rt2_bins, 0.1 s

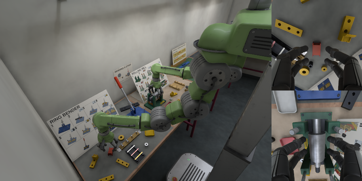R 531 -66 105, 0 1 -100, 100 0 0, 53, tips 19 -34 146, 18 34 146, -18 34 146, -18 -34 147. L 447 504 65, 0 0 -100, 76 65 0, 43, tips 18 29 147, 18 -29 147, -18 -29 147, -18 29 146. Base. Camera -61 698 841, 61 -55 -58, -71 -71 -7

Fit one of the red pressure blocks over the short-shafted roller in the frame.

0 128 128 141 128 128 128 146 128 128 128 128 128 128 128 128 128 128 128 128 128 127 122 128 128 127 167 128 128 128 128 128 128 128 128 128 128 128 128 128 128 128
